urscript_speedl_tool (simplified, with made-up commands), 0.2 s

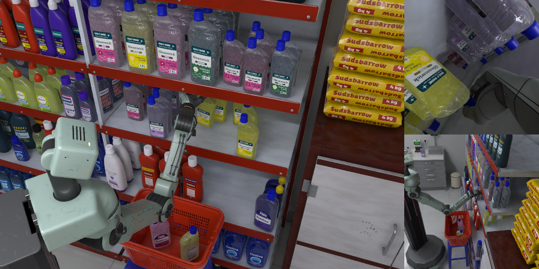R -2 964 1479, 70 -7 71, -72 0 70, 24, tips 22 35 148, 27 80 150, 5 77 150, -16 72 145. Base. Camera 2247, 0 64 77, 100 0 0

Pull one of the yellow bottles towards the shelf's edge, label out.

speedl(in_tool([-0.007, 0.001, -0.005, 0.00, 0.00, 0.00]), a=5)
rq_move(234)
set_thumb([-0.007, -0.014, 0.004])
set_index([0.002, 0.005, 0.001])
set_middle([0.000, 0.000, 0.000])
set_ring([0.000, 0.000, 0.000])
set_base([0.000, 0.000, 0.00])
